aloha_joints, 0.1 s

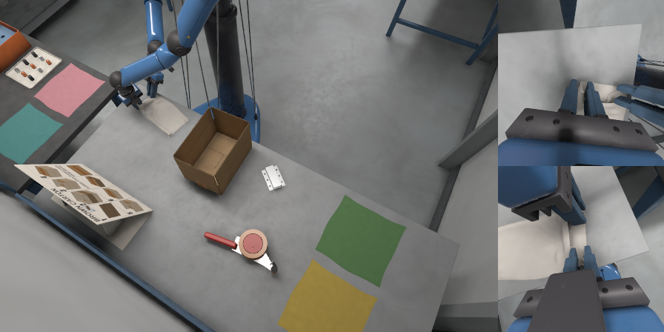R joints -36 -33 103 -29 -45 65, 304 -151 19, 57 -2 -82, -19 -98 -10, 15. L joints -47 28 45 10 -73 119, 384 -170 16, -14 -11 -98, -96 27 10, 18. Torso joints 827. Base. Camera 864 824 1239, -34 -26 -90, -52 85 -5
[-0.825, 0.485, 0.777, 0.182, -1.282, 2.073, 0.19, -0.624, -0.575, 1.797, -0.514, -0.790, 1.130, 0.16, 0.827, 0.000, 0.000, 0.000]

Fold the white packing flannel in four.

[-0.826, 0.492, 0.759, 0.184, -1.275, 2.072, 0.13, -0.606, -0.572, 1.793, -0.491, -0.773, 1.108, 0.14, 0.827, 0.000, 0.000, 0.000]
